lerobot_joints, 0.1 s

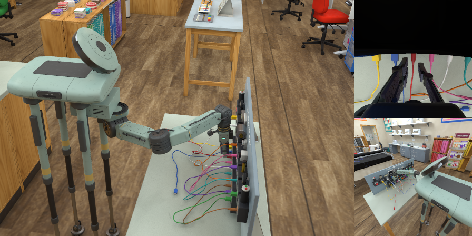R joints 45 103 -83 89 97 -92 44, 807 7 93, 13 0 -99, 1 -100 0, 24. Torso joints 583. Base. Camera 730 -1613 1259, -10 85 -52, 99 13 3
{"j1.pos": 44.9, "j2.pos": 102.7, "j3.pos": -82.8, "j4.pos": 88.8, "j5.pos": 97.2, "j6.pos": -91.8, "j7.pos": 44.4, "grip.pos": 20, "t1.pos": 582.7, "forward.pos": 0.0, "left.pos": 0.0, "turn_left.pos": 0.0}

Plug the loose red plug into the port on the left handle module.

{"j1.pos": 49.0, "j2.pos": 105.5, "j3.pos": -77.8, "j4.pos": 95.0, "j5.pos": 101.3, "j6.pos": -95.3, "j7.pos": 46.3, "grip.pos": 20, "t1.pos": 582.6, "forward.pos": 0.0, "left.pos": 0.0, "turn_left.pos": 0.0}
